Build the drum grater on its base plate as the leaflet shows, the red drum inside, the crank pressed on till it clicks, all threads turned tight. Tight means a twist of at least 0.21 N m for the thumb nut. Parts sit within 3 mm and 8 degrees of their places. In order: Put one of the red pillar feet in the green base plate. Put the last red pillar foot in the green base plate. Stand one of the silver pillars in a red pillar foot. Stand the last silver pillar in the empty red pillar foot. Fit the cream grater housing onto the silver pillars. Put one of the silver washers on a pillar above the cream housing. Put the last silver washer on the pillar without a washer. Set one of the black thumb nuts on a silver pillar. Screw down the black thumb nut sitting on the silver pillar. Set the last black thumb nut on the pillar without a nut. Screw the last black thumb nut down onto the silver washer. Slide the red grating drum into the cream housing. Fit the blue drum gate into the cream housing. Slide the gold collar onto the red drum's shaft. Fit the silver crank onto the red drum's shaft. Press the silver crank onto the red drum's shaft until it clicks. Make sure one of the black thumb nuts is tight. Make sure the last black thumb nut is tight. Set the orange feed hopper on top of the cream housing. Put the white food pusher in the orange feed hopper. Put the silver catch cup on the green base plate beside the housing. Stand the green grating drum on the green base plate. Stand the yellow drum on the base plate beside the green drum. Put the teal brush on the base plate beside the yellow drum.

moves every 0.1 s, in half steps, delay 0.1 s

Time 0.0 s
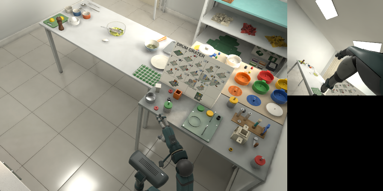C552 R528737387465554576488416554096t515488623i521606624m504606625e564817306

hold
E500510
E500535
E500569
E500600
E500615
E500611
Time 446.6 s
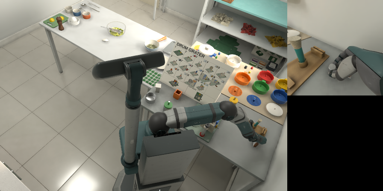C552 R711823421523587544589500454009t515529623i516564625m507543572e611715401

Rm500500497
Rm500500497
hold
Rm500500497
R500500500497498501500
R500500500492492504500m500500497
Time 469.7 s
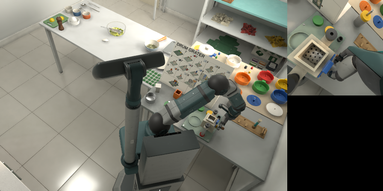C552 R641804430460579453549562562016t516525624i517568626m507545563e592682414

R508500495500502500500
R519500490500504500500t499504501i498495500m500499511
R524500486500506500500i498495500
R523500485500506500500i499494499
R514500490t500500499i500493500
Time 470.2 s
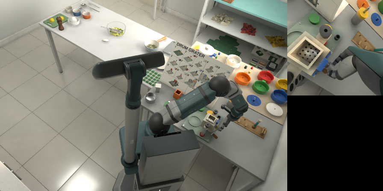C552 R644804427459579454551562560011t515528625i515565626m507543572e593683413

Rt500499500
R497500503i500495500
R492500505500498500500t500499500i501493500
R489500507i501493500
R489500507500498500500i501493500
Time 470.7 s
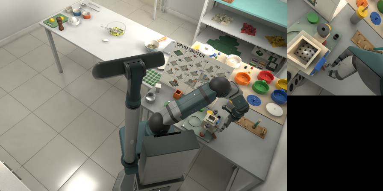C552 R645804427459579454551562560007t515528625i516556626m507544574e594684412

R491500507500498500500t501508498i501493497
R492500505500498500500t502518495i503485493m500500497
R494500504500498500500t500505500i500500501m499500500
Rt500498501i499505502
Rt500501500i499501500m500500501
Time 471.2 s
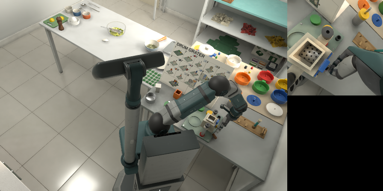C552 R643804429459579453550562561000t515535623i518548625m506544573e593683413

Ri500497498m500500499
R501498498t500508499i501494498m500500498
R506492496m500500497
R511486493500502500500i500499500
R522486487500506500500t500501499i499505501m501500500
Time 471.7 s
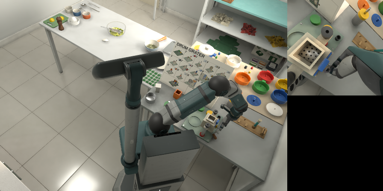C552 R643803428459579453550562561000t515535624i518546624m506544571e593683413

R533488480500508500500t500491500i498518502m500500502
R538492478500508500500t500484500i497527502m500500504
R535494479500506500500i498524500
R522496487
hold
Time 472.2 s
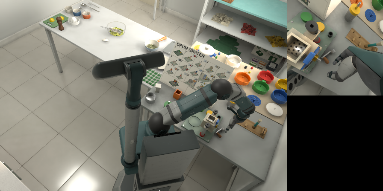C552 R651801423457579456554562557020t515522624i515571626m506544574e595685410

hold
hold
hold
hold
R502502501499512502500
R505504504499526504500
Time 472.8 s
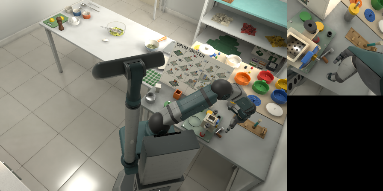C552 R652801423456579456554562557024t515520624i515574625m506544575e595685410

R507506505497540508500
R507506505495550509500
R506506502493556508500
R506508502492556510500
R505508504490556509500
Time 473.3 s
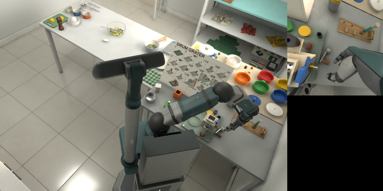C552 R653802425437573475568568529024t515520624i515574625m506544575e599690409

R505508504490556509500
R505506504489558507500
R503508503488558509500
R504506506486556508500
R502508505486556508500
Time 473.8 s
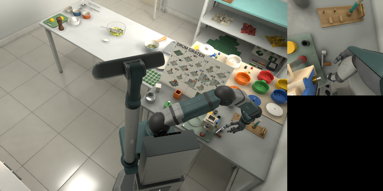C552 R653804427426567505566574486024t515520624i515574625m506544575e602695409

R502506505485556507500
R501508504484556509500
R501508504482554508500
R501506504480554508500
R502506507481554506500
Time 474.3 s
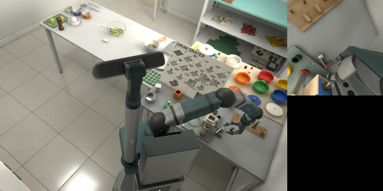C552 R654806429430564532543573447024t515520624i515574625m506544575e604699409

R499506508478554507500
R499506508476554506500
R499506508476552506500
R499506508475552506500
R501504509473552505500
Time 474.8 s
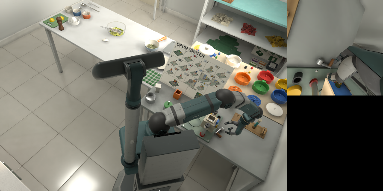C552 R655807432446569548507560421024t515520624i515574625m506544575e605702410

R500504511472550507500
R498506510470550506500
R498506510469550504500
R500504511467548503500
R500504513467546503500
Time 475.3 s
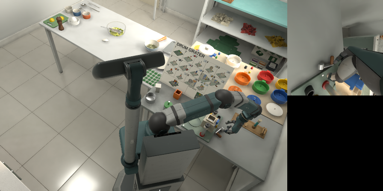C552 R655809434466581548466537414024t515520624i515574625m506544575e606707413

R500506513465546502500
R500506513463546501500
R500504513463544501500
R500504513466540500500
R500506511468534499500
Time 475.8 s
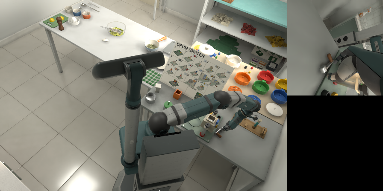C552 R656811437481593531432511427024t515520624i515574625m506544575e608715418

R502504507477526500500
R501502504485516501500
R499502502494508500500
R500500500498504499500
hold
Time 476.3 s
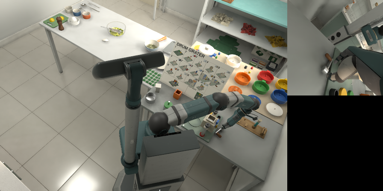C552 R656812438486597519421500439024t515520624i515574625m506544575e608722421

R500500500500500500500
hold
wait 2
R498518499
R496536501501498503500
R496542501
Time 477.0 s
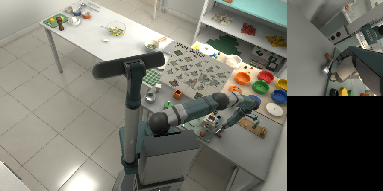C552 R656813438486597519421500439024t515520624i515574625m506544575e608723421

R497534501
R498530499
R500526500
R500526500t500505500i500496500
Ri501497501
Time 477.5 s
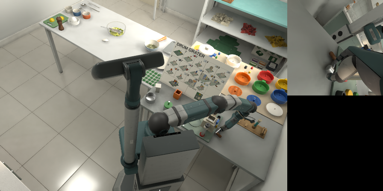C552 R655819438484597519421499439024t515520624i514573625m506544575e609730421

hold
R502526501501500496500t500504500
R502526501i501496501
Rt500503501
Rt500503500i500501500
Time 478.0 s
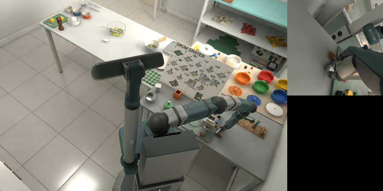C552 R655819438483597518421498438017t515526624i515573625m506544574e609731422

Rt500503500
Rt500505500
Rt500499500i501502501
Rt500503499i501498501m500500499
Rt501505498i502495500m500500497
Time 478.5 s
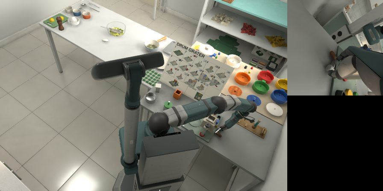C552 R655820439483597518421498438015t515529625i514574624m506544575e609731422

Ri502495501
Rm500500497
Rm500500497
Rm500500497
Rm500500497
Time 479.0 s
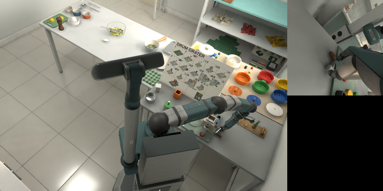C552 R655820438483597518421498438013t515530624i515574624m506544571e609731422

hold
hold
Rm500500499
hold
hold
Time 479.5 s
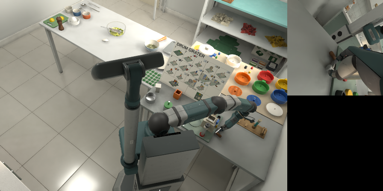C552 R655819438483597518421498438013t515530623i515574624m506544568e609731422

R503516497t500502500
R504506495t500497501i500497501m500500503
R504498495t500492501i500499501m500500506
R505490493t500490500m500500506
R504490495t500492500m500500505
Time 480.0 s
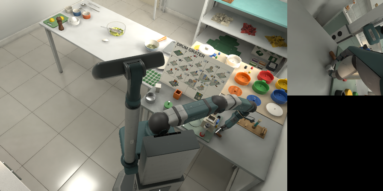C552 R655819439484597518421499438015t515528624i515573625m506544570e609729422

Rm500500502
hold
hold
hold
hold
R500508500
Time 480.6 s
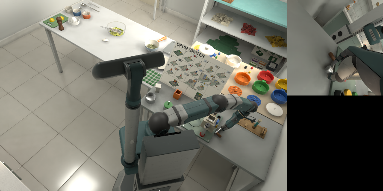C552 R656818438485597519421500439023t515520624i515573626m506543574e609727421

R500514500
R500520500
R500520500
R500516500
R499510502
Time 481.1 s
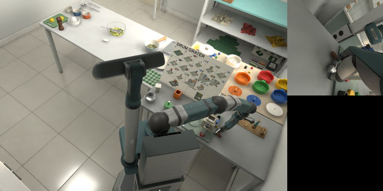C552 R656822438485597519421500439023t515520624i515573626m506543574e609730421

R497506501
hold
hold
Rt500505500i500494500
hold
Rt500505500i500494500
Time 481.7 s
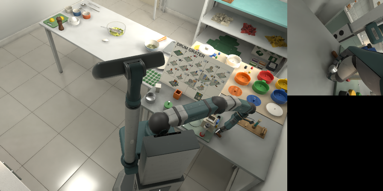C552 R656823438485597519421500439022t515521624i515572626m506543574e609731421

Rt500504500i500494500
Rt500504500i500494500
Rt500504500i500494500
Rt500501500i500497499
Rt500505499i501494498m500500499
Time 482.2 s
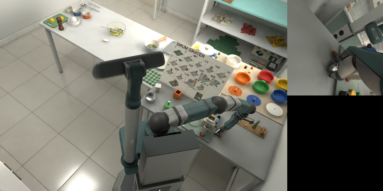C552 R656823438485597519421500439012t515526625i515564626m506543574e609731421

Rt501509498i502490497m500500497
Rt501511497i502490497
Rt501512497i502489497m500500497
Ri501489497m500500497
Rm500500497
Rm500500497
hold
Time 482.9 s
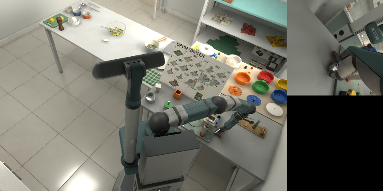C552 R656823438485597519421500439011t515527624i515563625m507544569e609731421

Rt501513497i502487496m500500497
Rt501518495i503482494m500500497
R500498500m500500497
R501482498501500498500t501519494i503481493m500500497
R501464496503498497500m500501498
R500456487513492488500
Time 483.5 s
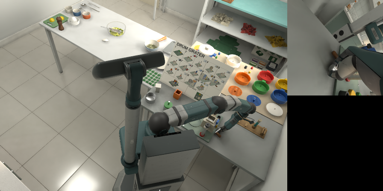C552 R656822438485597519421500439010t515528624i515562625m507544564e609729421

R498458476523486479500
R497462467529480468500
R499468463531476462500
R499474463528472459500
R499480463524472458500
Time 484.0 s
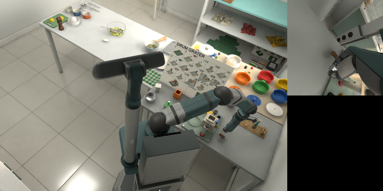C552 R657812432502593538434530431010t515528624i515563625m507545563e603700414

R499484463520470456500
R498486465516470455500
R500490466513470454500
R502492465507470451500
R503494463503470452500
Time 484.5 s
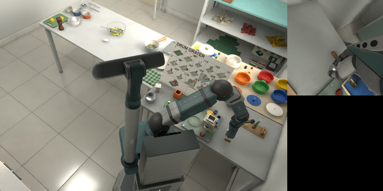C552 R657807423524579556472561426010t515528624i515563625m507545563e593681405

R501496462499470451500
R500498464494470451500
R502498465491472450500
R505502463488474451500
R505506463484476451500
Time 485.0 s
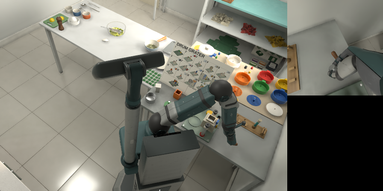C552 R658806415539566564521561424010t515528624i515563625m507545563e589676399

R502508465480478450500
R502512467477480451500
R503518467475482451500
R503524469473484452500
R501534473475488459500
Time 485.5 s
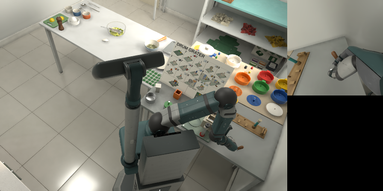C552 R659808406553558562557529423010t515528624i515563625m507545563e597685395

R500542477478492466500
R501540485487496478500
R501530492493498489500
R501518496498500495500
R501510498
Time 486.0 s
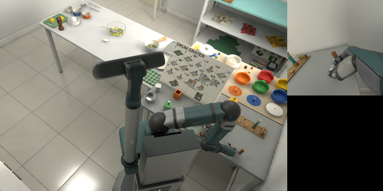C552 R660817401563554556566501425010t515528624i515563625m507545563e608703392

hold
hold
hold
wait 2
R500512500
R502524501
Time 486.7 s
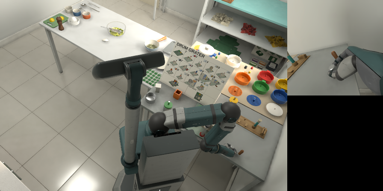C552 R660818401564553556566500425010t515528624i515563625m507545563e609705392

R502522501
R500512500
R497506497
R497504497t503519495i503482494
R497504497
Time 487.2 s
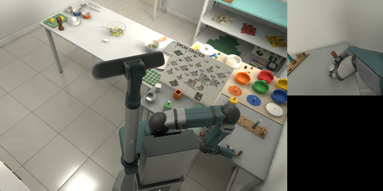C552 R660822401564553556566500425011t514528624i515562625m507545563e610709392

R495506496
hold
hold
hold
Rt505516496i502485496
Rt504513496i501488496
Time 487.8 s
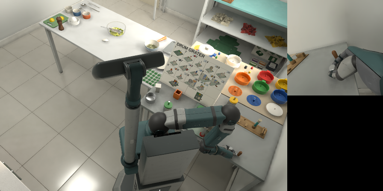C552 R660823400564553556566499425011t514528624i516562625m507545563e610710391

Rt504512497i501489497
Rt503511497i500491497
Rt503510498i500492498
Rt503509498
Ri500493498
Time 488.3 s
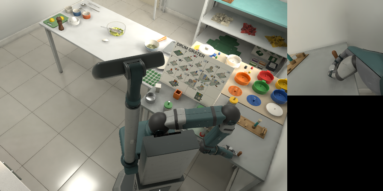C552 R660823400564553556566499425011t515527624i516562625m507545563e610710391

hold
Rt502507499i500495499
R498502499t501502500i500498500
Rt500499500i500501500
Rt500497500i500503500
Rt500495500i500505500
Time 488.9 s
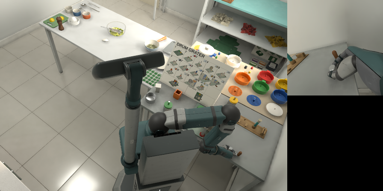C552 R660823400564553556566499425013t515525625i516563626m507545563e610710391

Rt501492500i500512500m500500502
Rt500496500i499513500m500498507
Ri499512499m500499509
Rt500501500m500499507
Rm499500505
